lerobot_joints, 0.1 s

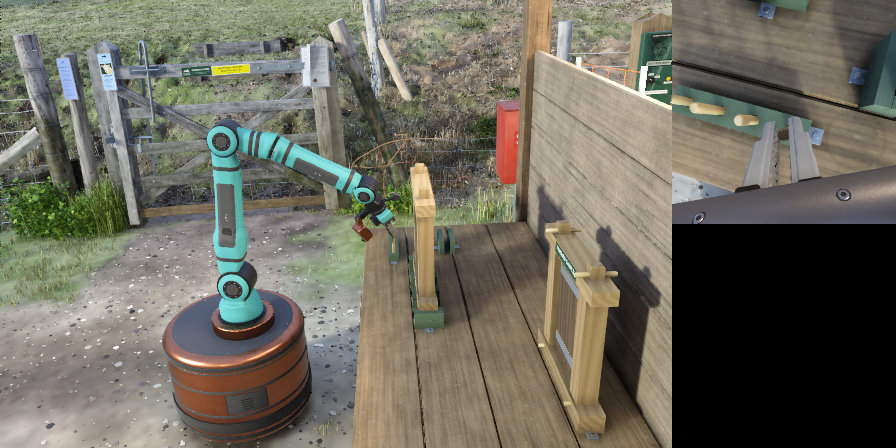R joints -24 0 119 20 39 137, 625 300 112, 27 36 -89, 80 -60 0, 11. Base. Camera 1536 -1553 1011, -49 78 -38, 86 50 -8
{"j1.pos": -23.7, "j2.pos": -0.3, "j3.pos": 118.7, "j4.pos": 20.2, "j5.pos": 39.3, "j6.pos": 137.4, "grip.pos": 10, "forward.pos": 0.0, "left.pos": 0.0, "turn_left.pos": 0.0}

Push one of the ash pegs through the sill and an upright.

{"j1.pos": -21.6, "j2.pos": -2.4, "j3.pos": 117.6, "j4.pos": 20.0, "j5.pos": 40.8, "j6.pos": 128.4, "grip.pos": 0, "forward.pos": 0.0, "left.pos": 0.0, "turn_left.pos": 0.0}
